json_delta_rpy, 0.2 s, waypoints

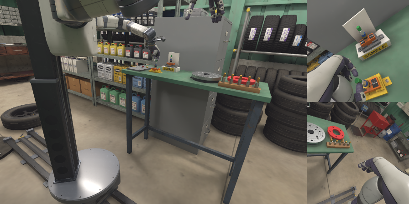R 556 -285 1214, 0 0 -100, 100 0 0, 96, tips 15 -12 123, 21 106 124, 4 106 125, -13 107 122, -28 104 102. L 538 329 963, 1 -1 -100, -60 -80 0, 9, tips 18 -30 107, 18 -64 108, 6 -44 74, -10 -40 66, -21 -39 59. Base. Camera 230 -903 1129, 22 90 -38, 97 -22 5

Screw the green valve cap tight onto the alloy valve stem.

{"right": {"position": {"x": -0.1, "y": -0.2, "z": -0.2}}, "left": {"position": {"x": -1.5, "y": -1.1, "z": -0.5}, "rotation": {"roll": 0.2, "pitch": 0.3, "yaw": 30.8}, "thumb": {"thumb_x": -0.1, "thumb_y": 0.6, "thumb_z": 0.0}, "index": {"index_x": 0.0, "index_y": 0.0, "index_z": -0.1}, "middle": {"middle_x": 0.0, "middle_y": -0.3, "middle_z": -0.3}, "ring": {"ring_x": 0.0, "ring_y": 0.0, "ring_z": 0.1}, "little": {"little_x": 0.2, "little_y": 0.0, "little_z": 0.0}}}
